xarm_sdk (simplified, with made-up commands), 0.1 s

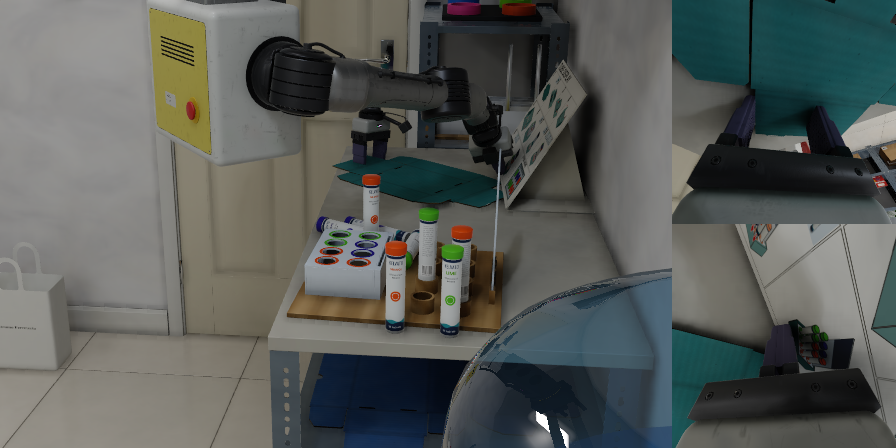R 744 44 893, 55 14 -82, 62 -73 29, 0. L 557 337 875, -8 -2 -100, -97 -24 8, 64. Base. Camera -740 -1608 1528, 49 80 -34, 85 -52 0
right.set_servo_cartesian([743.8, 44.0, 893.3, 160.3, -29.3, 50.1])
right.set_gripper_position(0)
left.set_servo_cartesian([556.6, 337.0, 875.4, 175.4, 0.0, -75.8])
left.set_gripper_position(577)
base.move(0.0, 0.0, 0.0)

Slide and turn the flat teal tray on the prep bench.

right.set_servo_cartesian([755.7, 32.1, 893.2, 158.1, -29.9, 51.3])
right.set_gripper_position(1)
left.set_servo_cartesian([543.0, 332.1, 870.3, 173.3, 0.0, -75.3])
left.set_gripper_position(537)
base.move(0.0, -0.1, 0.0)
